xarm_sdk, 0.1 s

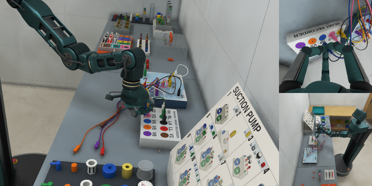R 521 -362 106, 47 34 -81, 59 56 58, 2, tips 0 -3 149, 12 7 151, -10 6 151. Base. Camera 242 -1289 705, 23 85 -48, 97 -22 9
arm.set_servo_cartesian([520.9, -362.1, 105.7, 144.3, 3.5, 130.9])
arm.set_gripper_position(13)
arm.move_thumb(0.0, -2.6, 148.9)
arm.move_index(11.8, 6.8, 150.7)
arm.move_middle(-10.3, 6.0, 151.1)
base.move(0.0, 0.0, 0.0)

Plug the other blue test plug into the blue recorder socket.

arm.set_servo_cartesian([530.9, -356.5, 97.9, 140.0, 2.2, 129.1])
arm.set_gripper_position(36)
arm.move_thumb(0.0, 2.1, 146.2)
arm.move_index(-16.2, -2.2, 130.8)
arm.move_middle(18.7, -3.0, 130.1)
